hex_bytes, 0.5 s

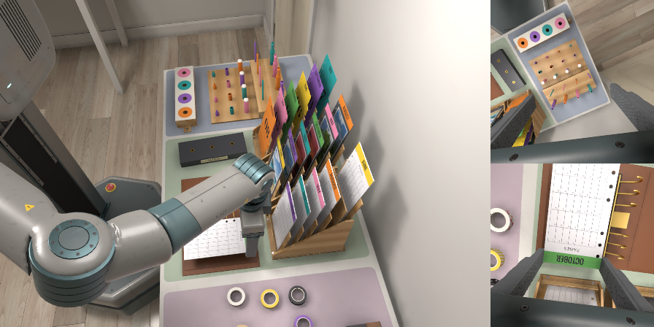R -31 859 387, -6 100 -1, -10 0 99, 94. L -62 490 984, 0 100 0, 18 0 98, 128. Camera 909, -4 82 57, 100 5 0

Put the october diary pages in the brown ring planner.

7EF8078DF800800800480800800800800800800000
